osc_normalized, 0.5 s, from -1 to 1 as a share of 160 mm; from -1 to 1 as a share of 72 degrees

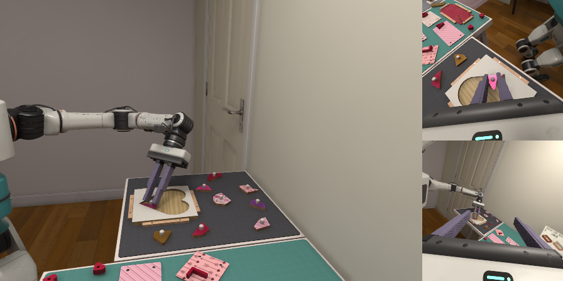R 403 -157 319, 30 95 -7, 92 -27 27, 128. L 471 339 32, 2 -63 -78, -100 -3 0, 24. Base. Camera 974 -218 435, -46 84 -28, 87 49 3

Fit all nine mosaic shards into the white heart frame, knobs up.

[0.000, 0.000, 0.000, 0.000, 0.000, 0.000, -1.00, 0.007, 0.091, 0.158, 0.000, 0.001, 0.083, 0.63, 0.000, 0.000, 0.000]
